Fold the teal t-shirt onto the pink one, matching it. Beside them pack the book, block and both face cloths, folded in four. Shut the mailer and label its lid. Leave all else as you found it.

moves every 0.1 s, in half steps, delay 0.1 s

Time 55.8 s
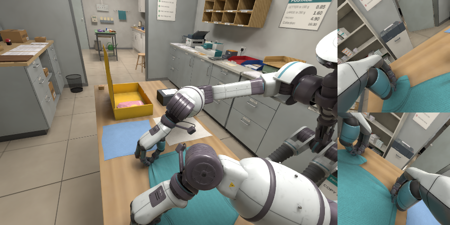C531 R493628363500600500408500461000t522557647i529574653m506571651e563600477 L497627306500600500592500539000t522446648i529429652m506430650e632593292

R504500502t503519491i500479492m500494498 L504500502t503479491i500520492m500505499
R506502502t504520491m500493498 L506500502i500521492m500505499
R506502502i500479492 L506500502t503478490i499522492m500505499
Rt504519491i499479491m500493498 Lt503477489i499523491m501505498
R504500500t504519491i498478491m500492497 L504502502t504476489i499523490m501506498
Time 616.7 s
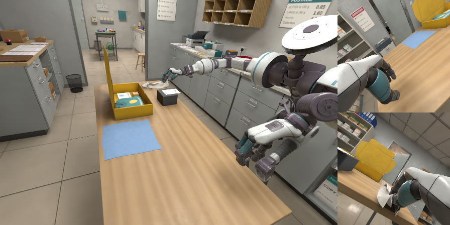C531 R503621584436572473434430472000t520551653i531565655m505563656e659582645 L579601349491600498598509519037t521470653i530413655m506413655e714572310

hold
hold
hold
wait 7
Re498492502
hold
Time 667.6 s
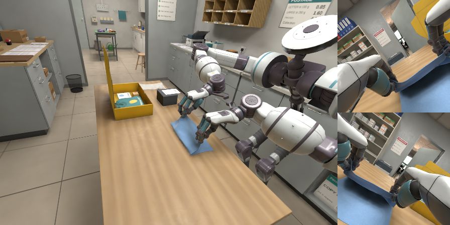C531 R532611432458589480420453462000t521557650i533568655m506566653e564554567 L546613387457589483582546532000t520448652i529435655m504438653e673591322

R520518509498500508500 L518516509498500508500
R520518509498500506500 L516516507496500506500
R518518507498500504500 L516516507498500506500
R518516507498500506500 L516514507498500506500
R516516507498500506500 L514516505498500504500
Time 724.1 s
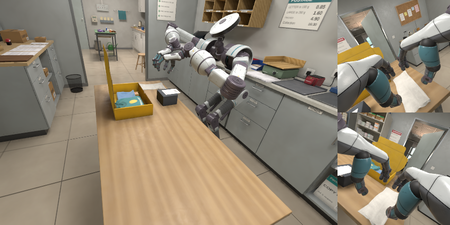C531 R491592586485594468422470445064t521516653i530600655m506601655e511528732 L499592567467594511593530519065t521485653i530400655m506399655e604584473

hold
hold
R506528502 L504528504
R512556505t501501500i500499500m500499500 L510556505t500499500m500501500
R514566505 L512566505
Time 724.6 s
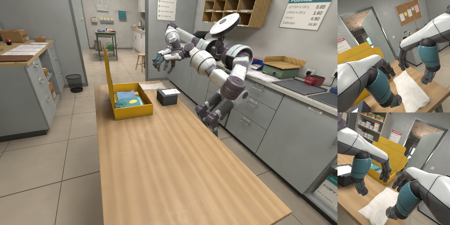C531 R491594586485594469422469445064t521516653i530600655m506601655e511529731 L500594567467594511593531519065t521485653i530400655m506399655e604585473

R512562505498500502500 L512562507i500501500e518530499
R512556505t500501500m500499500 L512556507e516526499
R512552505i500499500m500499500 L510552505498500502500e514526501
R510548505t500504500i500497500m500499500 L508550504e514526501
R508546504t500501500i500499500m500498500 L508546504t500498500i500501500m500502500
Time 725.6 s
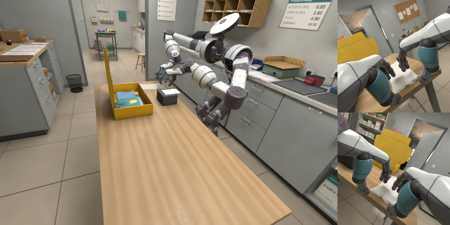C531 R497621588482593467423466446051t522523653i530594654m506596654e505546729 L504621570464593511592533518059t522481653i530402655m506402654e613601474

R502524502500500500500t500499500m500499500e496524500 L502526502500500500500t500494499i500504499m500502499e504508500
R502522500i500501500 L500522502t500502500i500499500m500501500
R500522500500500498500t499500500i500499500m500499500 L500520500500500498500t500501500i500501500m500502500
R500518500t500504500i500498500 L500518500
R500514500t500501500i500499500 L500514500
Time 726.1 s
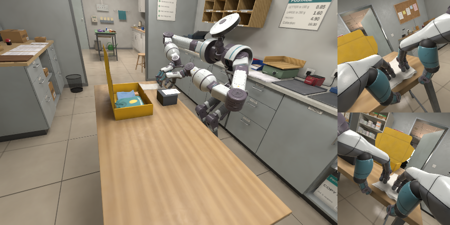C531 R497628588482592466423465446052t521522653i530594654m506594654e504551729 L505628570464593511592534518052t522478653i530405654m506405654e614604474

R500508500 L500508500
Rt500498500
Rt500499500
hold
Rt500502500i500499500m500499500 Lt500499500i500501500m500502500
R502504500500500500500t500503500 L500506500500500500500t500498500m500501500
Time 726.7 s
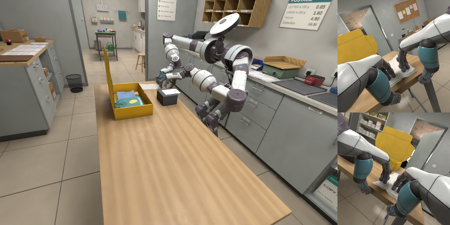C531 R497629588482592466424465446050t521523653i530593654m506594654e503552729 L505629570464593510592534518052t522478653i530406654m506405654e615605474

R504504500498500504500t501510499i500495500m500497500 L502506502500500504500t500490499i500506499m500503499
R504504500496500506500t500502500i500498500 L504506502500500506500t500498500i500502500m500503500
R504504500496500506500t500503500i500498500m500498500 L506506502500500506500t500497500i500501500m500502500
R504504502496500504500t501512498i500492499m500494499 L504506502498500506500t501486498i500508499m500506499
R506504502496500504500t500501500i500498500m500497500 L504504504498500506500t502480496i500513498m500508499
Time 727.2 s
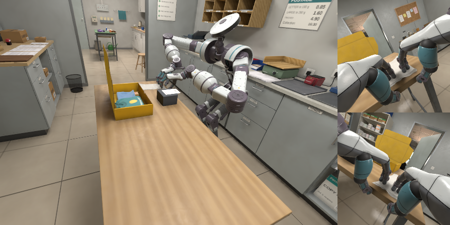C531 R498629588478590463425460447041t522529653i530589654m506593654e503554729 L506629570459591510590539518046t522473653i530410654m506405654e617607474

R506504502496500506500t499497500i500499500m500496500 L504504504500500506500t502471492i500518496m500513498
R504504500496500506500t500504500i500498500m500498500 L502504502500500508500t503470491i500515496m500513498
R504504500494500508500t501518496i500489498m500495499 L500506500499500510500t502472491i499511497m500513498
R504506500494500508500t500498500i500501500m500499500 L500506500497500512500t502477493i499505499
R504504500493500510500t499494501i500501501m500497500 L498508500497498512500t501483495i500501500m500507499e512514503
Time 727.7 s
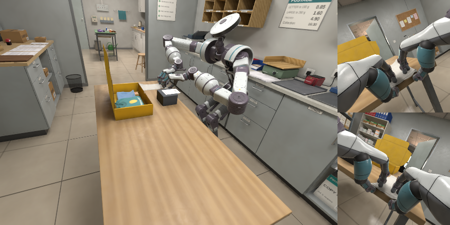C531 R500630589472587459428453449024t522540652i530580653m506588654e504559730 L508629572452587508587547517016t523460651i529430650m506416653e619610475

R504504500493500510500i500500502m500496501 L498508500499498512500t500488497i500499501e514512501
R504504502493500510500t500497501i500497501 L498508500499500514500t500492498i500497502m500503500
R504504502491500510500i500496500m500495500 L498508502497500514500t499497500i500495503m500502501
R506504502491500510500m500494499 L500508502497500514500t499501501i500494502m500500501
R506504502493500510500i500497500m500494500e498510496 L500508504497500514500
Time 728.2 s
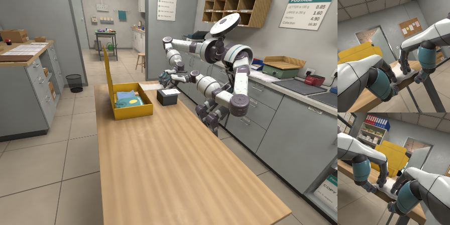C531 R501630589465581454433443453030t521531653i530580655m506583655e504564731 L509630572441581506580557516015t522458651i529426653m506419654e624614475

R506504502493500510500i500497500m500495500e495496490 L502506502497500512500i500499500m500501500
R506504500493500510500t500507499i500496499m500498499 L506504502497500512500t500499500
R506502500494500508500t501519495i500489496m500494497e497504490 L506504502497500512500
R508500502494500508500t500503500i500497500m500499500e497500490 L506502504497500512500t500499500
R508500502493500510500t500499501m500501500e496506492 L508500504499500512500t500498500m500502500
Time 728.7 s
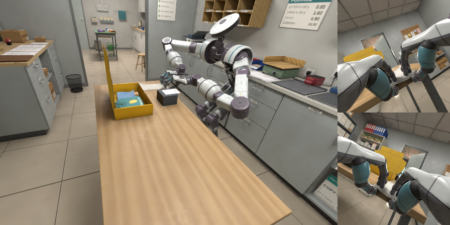C531 R502630589458575449438435456011t522543651i530571653m506578653e503566730 L510630573433574504573566514016t522458652i529424653m506419654e628619476

R506502502493500510500t499497502m500503501e498514496 L508500504499500512500t500497499i500501500
Rt500502501 Lt500496499i500502500m500502500
Rt500504500 Lt500496499i500503500m500502499
R500500500t501509498i500493498m500496499 L500500500500500502500t500496499i500503499m500502499
Rt502522492i499484494m500491497 Lt500496499i500503499m500502499
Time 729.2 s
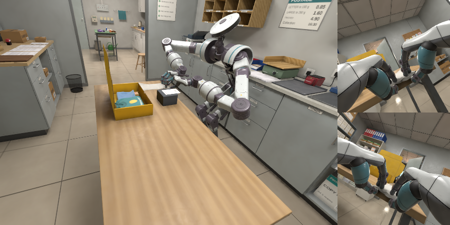C531 R503630590454571446441430459016t522541653i530573655m506580654e503567729 L511630574428569504569571514010t522454651i529426653m506422654e630621477

Rt504532486i499478490m501487495 Lt500496499i500503499m500502500
Rt503524490i499482493m501492497 Lt500496499i500503500
Rt503520492i500483494m500496499 Lt500496499i500503500m500502500
Rt503518493i501484495 L500502498t500495498i500504499m500503499
Rt502514495i500486495m500498500 L498504498t500493498i500505498m500504499
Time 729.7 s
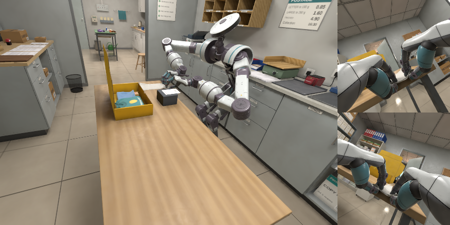C531 R503629590454570446442430459000t522550651i529568654m506571652e503567729 L511630574427569503568572514003t522450650i529429653m506424653e631622477

Rt501509498i499490497m500499501 Li500506498
Rt500505499i499493498m500500501 Lt501492498
Rt501503499i500494498m500501501 Lt500497499i500504499m500502500
Rt501501500i500495499 Lt500501500i500501500m500501500
Rt501500500i500496499 Lt500504501i500500501m500500501
Rt500499500
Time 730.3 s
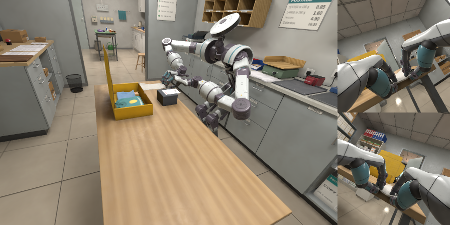C531 R504629590454570446442430459000t521549652i530568654m506572653e503567729 L511630574427569503568572514002t522450650i529429653m506425653e631622477

Ri500498499m500501501 Lt500501501m500501500
Rt500500501 Lt500498500i500502499
Rt500500501 Lt500496499m500502499
Rt500499500i500499500 Lt500496499i500503499m500503499
Ri500498500 Lt500498500
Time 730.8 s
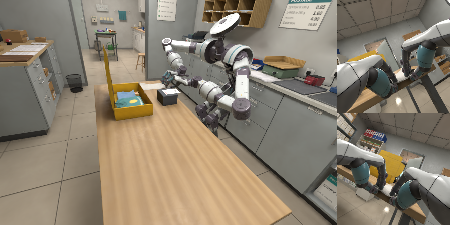C531 R503629590454570446442430459003t521546653i530567654m506573654e503567729 L511630573427568503568572513004t522451651i529430653m506425654e631622477

Lt500501501i500501500m500501500
hold
Lm500502500
Lt500499500
hold
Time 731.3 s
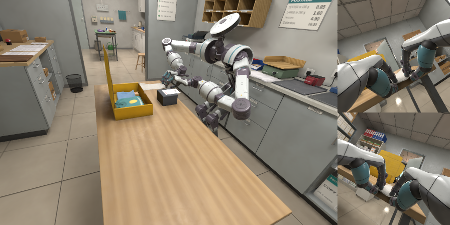C531 R504629590454570446442430459004t521545653i530567655m506573654e503567729 L511630574427568503568572513004t522452652i529430654m505425654e631622477

hold
R496500500 L496500498500500498500i500502500
R494498500i500500499 L494498496500500496500t499500500i500501500
R494496498t500497501i500505500m500502500 L492496496500500496500t499505501i500497501m500499500
Rt500498500i500506500m499500500 L492496496500500496500t499505501i500496501m500500501
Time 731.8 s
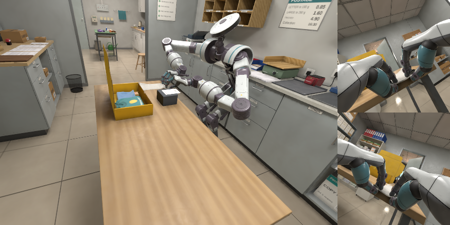C531 R503629590454571446441430459004t521545653i530567654m506573654e503567729 L510629573428569503569571513004t522452652i529430654m505426654e630621477

R496498500500500502500t500495500i500509500m500503500 L492498496t499508501i500493501m500496501
R496500500500500500500t500498500i500503500m500500501 L494502496502500496500t499504500i500498500m501500500
R494502498504500492500t500496500i500505500m500503500 L492502496503500488500t499506500i500496500m500497500
R494502498509500486500i500502500 L492502496503500480500t499506500i500496500m500497500e476474493
R496502498513500483500t500497500i500503500m500503499 L492502498505500478500e472470492
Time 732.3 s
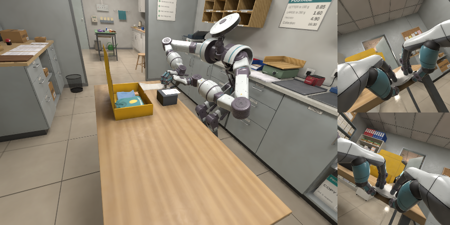C531 R502629589455571446441431458013t521541653i530575654m506575655e503565729 L509629573431572504572568514016t522460653i530425655m506424655e628619476

R496504498513500483500t501500500i500500501m500501500 L494504500505500480500t499501500i500501500m500500499e476476495
R500504498504500492500 L500506500500500492500t500497500i500502500m500502500
R502504500498500504500t501505499i500497499m500499500 L502508500498500506500t500496500m500501500
R504504502496500508500t501514497i500491497m500495499 L506508502497500512500t501496499i500502499
R504504502493500510500t502522493i500487495m501491497 L508508504497500514500t501493498i500504499m500503499
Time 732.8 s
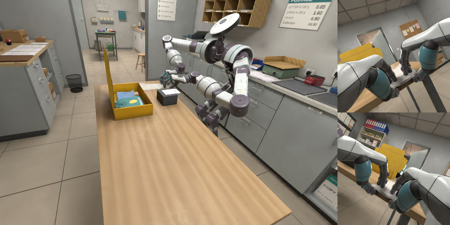C531 R502630589461578451435439454017t522540653i530576655m506579654e503561729 L509630572439579505579560515021t521463654i530423655m506420655e625615476

R506504502493500510500t503527489i499483493m501488496 L506506504497500516500i500504499m500504499
R506504502494500508500t502520491i499487495 L506504504499500516500t500494499
R502502500494500506500t501512495i500491497m500495498 L502502500499500510500t500498500
R498500500496500506500t500498501i501500501m500502501 L498496498
R496496500t500487503i501507502m500507502 L498494498500500502500t500501500i500499500
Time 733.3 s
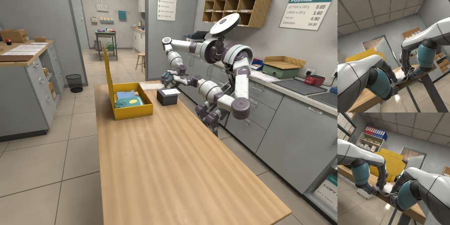C531 R503629590456573447440433457000t522551650i529570653m506572653e503566729 L510630573430571504571569514012t522456652i529427654m506422654e630620477

R496492500498500504500t499489503i500505502m500504502 L498492500t499503501i500498501
R500494500500500500500t499492502 L498494500500500500500t499499500
R502498500502500496500t500500501i500499500 L500498500500500496500t500495499i500501500m500501500
R504498500504500494500t500504500i500496500m500496500 L504500502500500492500i500503499e488486495
R506500500504500492500t501508498i500495498m500498499 L504498504503500490500t500495499m500501500
